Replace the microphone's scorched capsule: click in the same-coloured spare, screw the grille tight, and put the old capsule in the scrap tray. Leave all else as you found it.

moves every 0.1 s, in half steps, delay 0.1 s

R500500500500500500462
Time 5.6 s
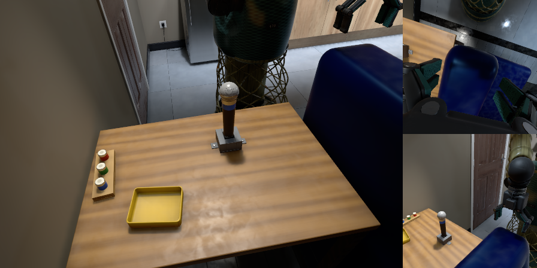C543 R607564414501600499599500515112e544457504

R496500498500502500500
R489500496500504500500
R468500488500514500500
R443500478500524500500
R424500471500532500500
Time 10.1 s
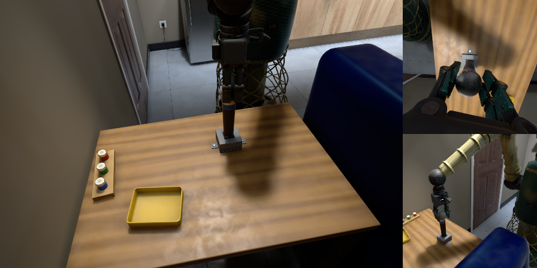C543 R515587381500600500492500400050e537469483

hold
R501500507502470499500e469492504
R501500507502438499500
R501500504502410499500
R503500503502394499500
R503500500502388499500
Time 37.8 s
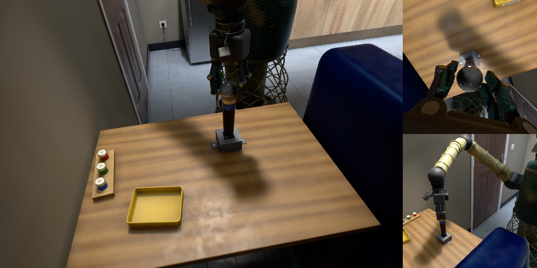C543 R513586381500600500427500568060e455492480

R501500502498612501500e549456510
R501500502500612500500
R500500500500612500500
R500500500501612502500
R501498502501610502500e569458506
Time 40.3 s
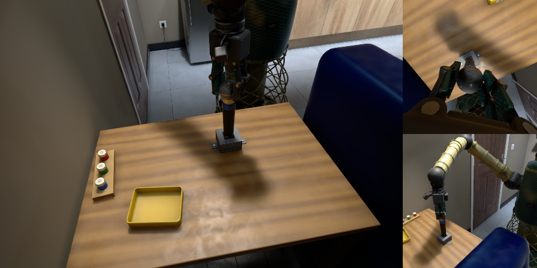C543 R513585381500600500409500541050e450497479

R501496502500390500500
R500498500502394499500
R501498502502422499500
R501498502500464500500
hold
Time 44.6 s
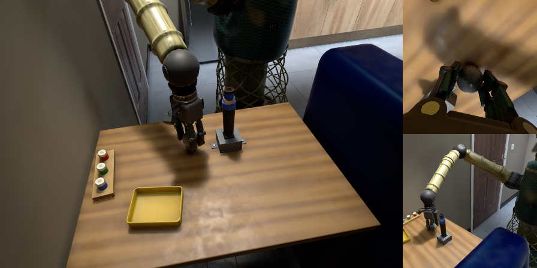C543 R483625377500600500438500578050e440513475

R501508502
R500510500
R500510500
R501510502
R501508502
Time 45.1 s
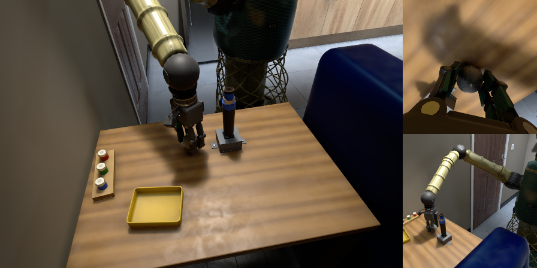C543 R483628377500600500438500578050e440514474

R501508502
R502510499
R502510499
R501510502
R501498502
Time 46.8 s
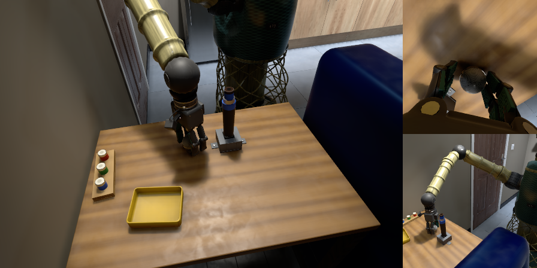C543 R483629377500600500438500579064e440514474

R501450502500512500500
R503430500500518503500
R504418502500520503500e506464522
R511414504500520500477
R518416503500522500500
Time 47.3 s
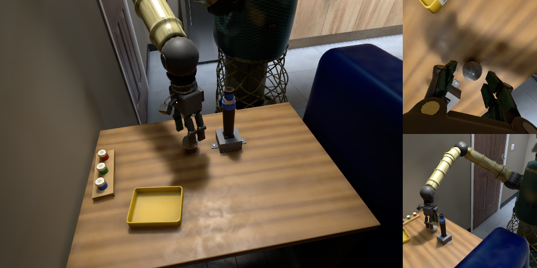C543 R484613377500600500450500586064e441506479

R527418503500522500500
R536420505500522500500
R541422507501520502500
R545426506501520502500e529464509
R548430506502522499500
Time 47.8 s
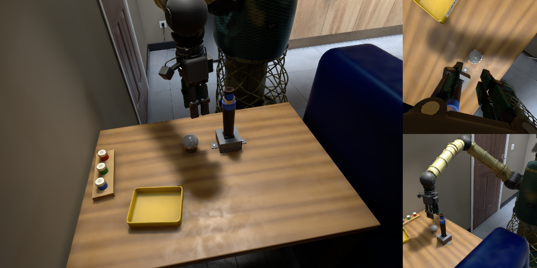C543 R492591378500600500468500595041e448494483

R549434508500522500500
R555442511500520500500
R562452510500518500500
R558470508500516500500
R551498506500516500500
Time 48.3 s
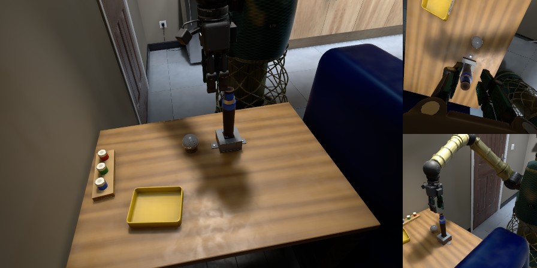C543 R507576380500600499486501599041e458485485

R536524505502512499500
R520542504502508499500
R504544502
R500530500
R501514502e493508495
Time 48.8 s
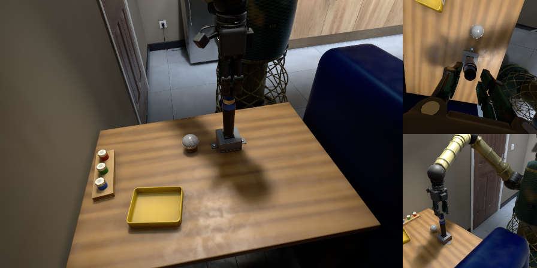C543 R513584381500600500494500600041e462485482

R501504502e493506498
hold
hold
R500500500500500500475
hold
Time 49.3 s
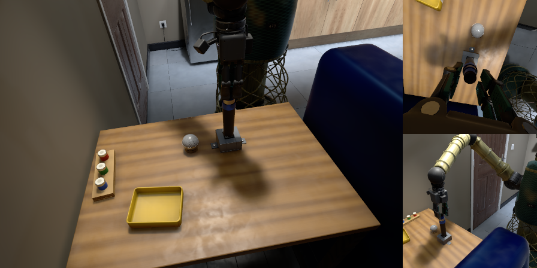C543 R513585381500600500494500600041e461486481

hold
hold
hold
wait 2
R503500500500500500490
hold
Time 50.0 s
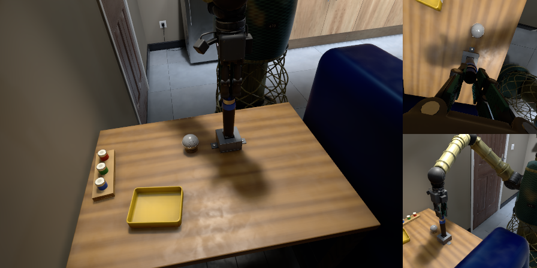C543 R513585381500600500494500600023e461486481

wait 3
R501494502
R501484502
R501468502
R500454500
R492458488498504501500
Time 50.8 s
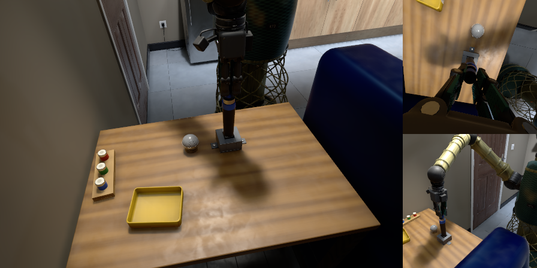C543 R513580381501600500494500600023e461484483

R480466475500510500500
R467484462501514502500
R458504452501516502500
R455520446500518500500
R454530447498518501500e501532467
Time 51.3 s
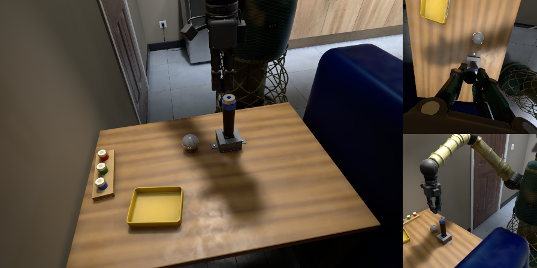C543 R504577371500600501507499600023e463487479

R454538447498518501500
R455542449498518501500
R458546449498518501500
R459546451498520501500
R458548452498520501500
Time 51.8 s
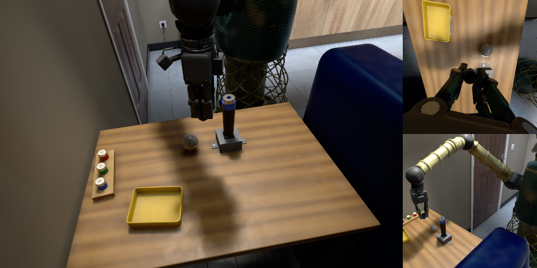C543 R493587358500600501522499598023e464497469

R458550452497520500500
R458552452497520500500
R459550451498520501500
R459550451500518500500
R458548449500520500500
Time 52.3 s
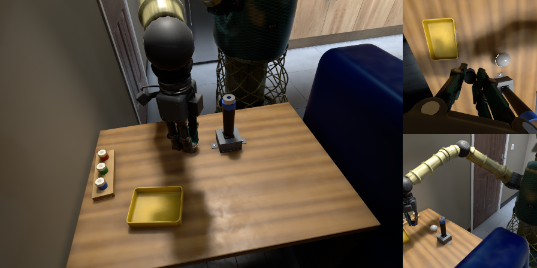C543 R481601345500600500540500592023e467510458

R453544446498520501500
R450540443498520501500
R451528444498520501500
R455518446498518501500
R469506461498512501500
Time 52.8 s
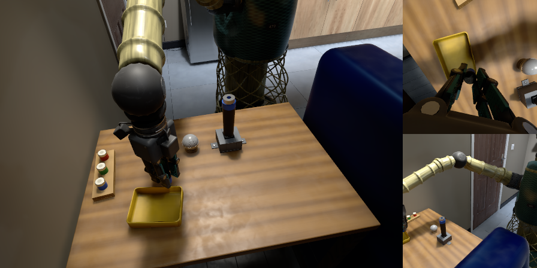C543 R467611329500600501557499582023e472528446

R484500479498506501500
hold
R500496500
hold
hold
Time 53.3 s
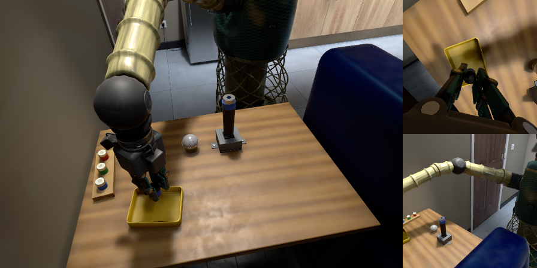C543 R465611326500600500560500580023e474532444

hold
R498506501
R497516500
R496534498
R496546498
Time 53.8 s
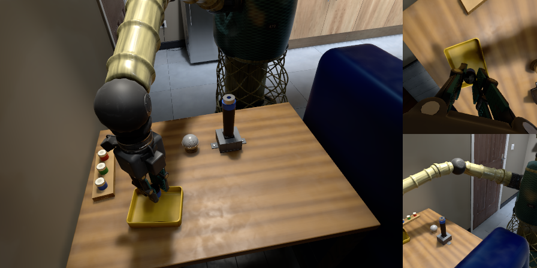C543 R464614326500600500559500580023e474534443

R497550500
R498546501e489524496
R501532502e492516499
R501518502500500500512
R503506500
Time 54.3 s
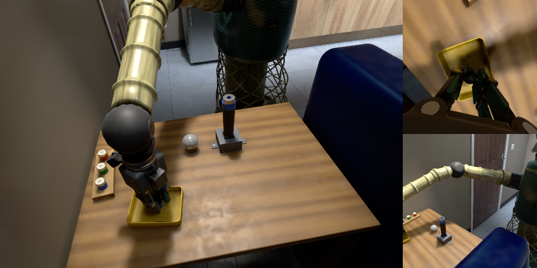C543 R463626326500600500560500580023e472540442

R503500500
hold
hold
hold
hold
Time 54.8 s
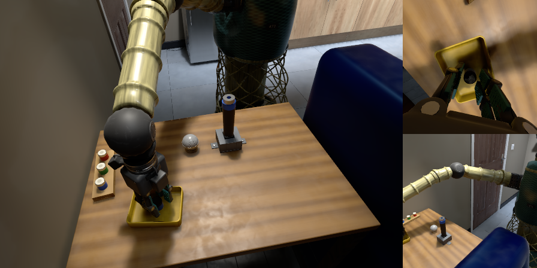C543 R463627326500600500560500580035e473540442

hold
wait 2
R501492502
R500482500
R498464501500502500500
R495454504500506500506
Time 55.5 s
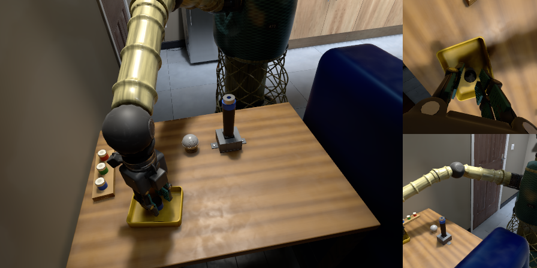C543 R463623325500600500560500580035e473538442

R478456511500516500500
R460468519500524500500
R448480522500530500500
R445484522500530500500
R444486525500530500500
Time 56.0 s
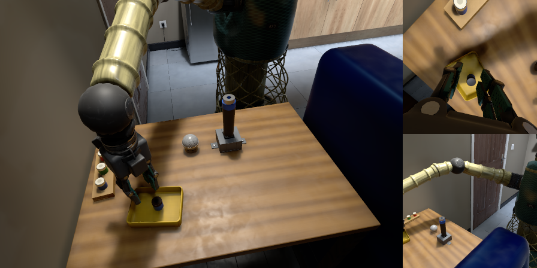C543 R453615330500600500576500565041e467532447

R444486525498532501500
R443488526500532500500
R443492526501530502500
R442492524501530502500
R443494526500530500500
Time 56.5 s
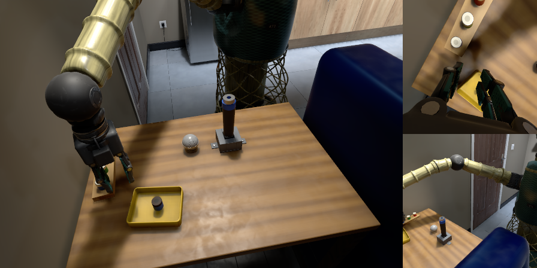C543 R435613337500600500592500538041e460528452

R444494525500530500500
R449496524500528500500e472498517
R462498517501520502500e479502510
R478498511501512502500
R493498504
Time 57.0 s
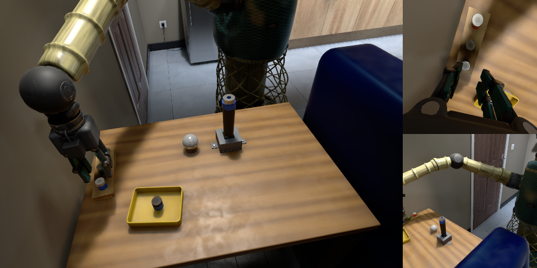C543 R425612342500600500598500521041e454528456

hold
hold
hold
R497502503
R493510504
R488526505
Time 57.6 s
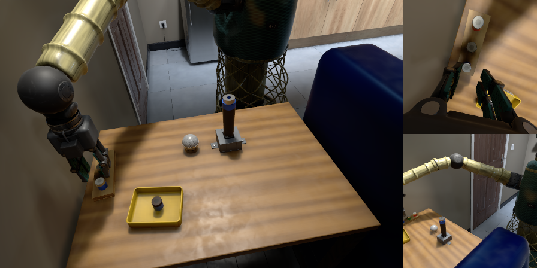C543 R424613342500600500598500520041e453528456

R487538503
R493546501
R500544500
R501532502
R501516502
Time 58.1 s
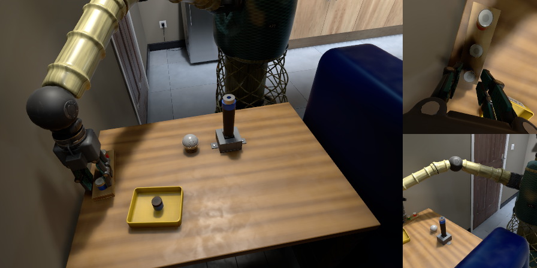C543 R422624343500600501598500520041e452533454

hold
hold
R503498500500500500476
hold
hold
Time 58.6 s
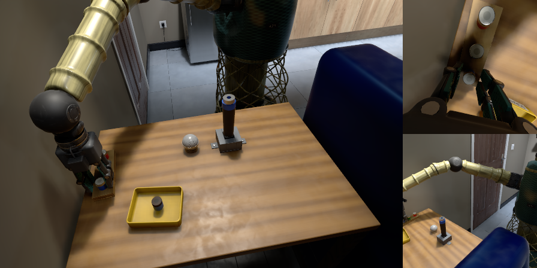C543 R422625343500600501598500520025e452534454

hold
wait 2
R501492502500500500493
R501484502
R505470503
R514460507498496501500
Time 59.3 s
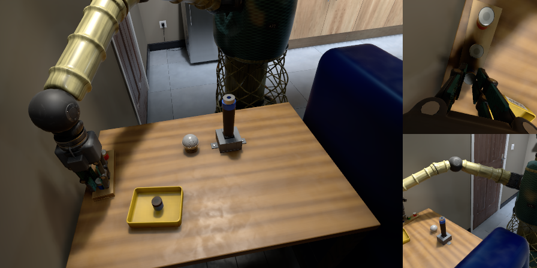C543 R422623343500600501598500520023e452532455

R530458513498490501500
R547464520500486500500
R555468524502484499500
R556468525502482499500e495454528
R555466526500482500500
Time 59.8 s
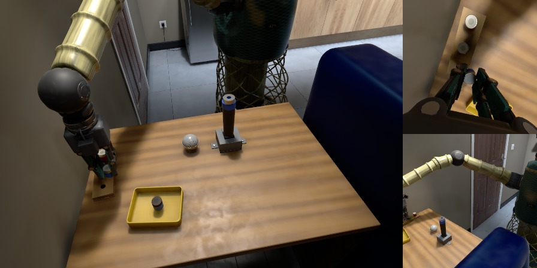C543 R433614347500600500595500531023e452519461

R555464526500482500500
R556464525502482499500
R555464524502484499500
R554464522502484499500
R555462524500482500500
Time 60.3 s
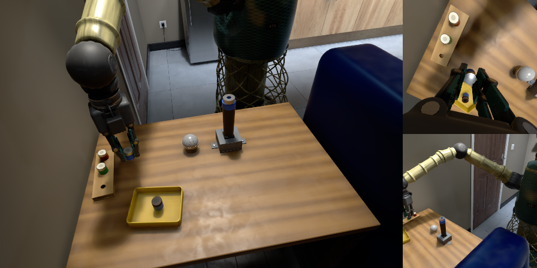C543 R449604354500600500588500547023e453507468

R555462524500482500500
R554460525500482500500e501470523
R552462523502482499500
R552464523502484499500
R555462524500484500500
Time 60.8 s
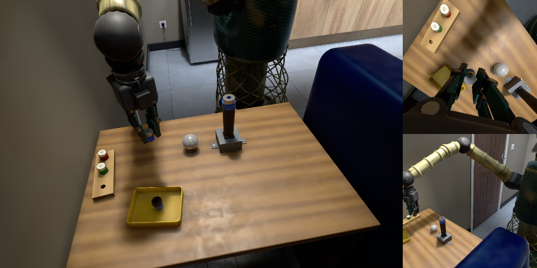C543 R461595359500600500580500560023e455498474

R556462525500482500500
R556462525502482499500
R554464522502482499500
R554466522500484500500
R555466524500484500500e506478516
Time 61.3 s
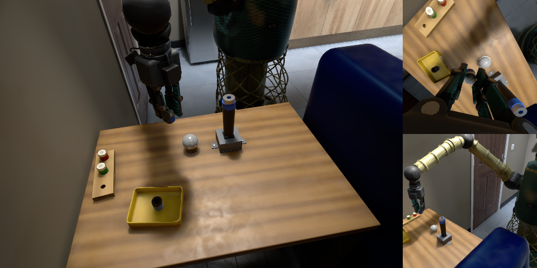C543 R476586365500600500569500572023e458490479

R556466525500482500500e506482516
R555468524500482500500e508482515
R556470525502482499500
R558472527502484499500
R558476527500484500500
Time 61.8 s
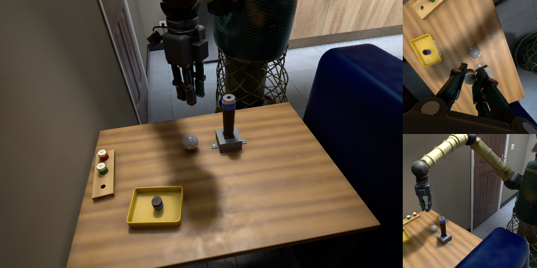C543 R493577373500600500555500583023e460485483

R559478525500484500500
R559482525502482499500
R559488525502482499500
R556496525500484500500
R549506523500486500500e507496499
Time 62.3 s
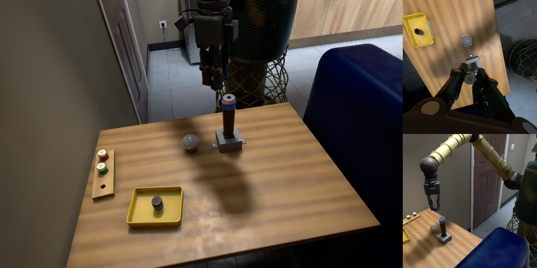C543 R507573378500600500543500590023e465480485

R534512515500490500500
R517514507502494499500
hold
hold
hold
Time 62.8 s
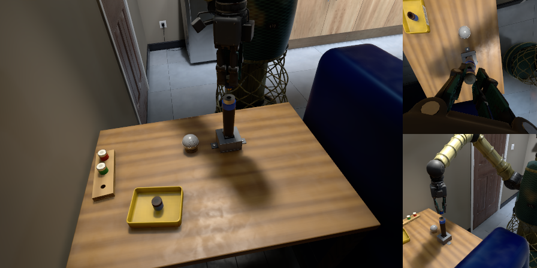C543 R513576381500600501537499593023e465481484

hold
R500500500
R500504500
R500508500
R500510500
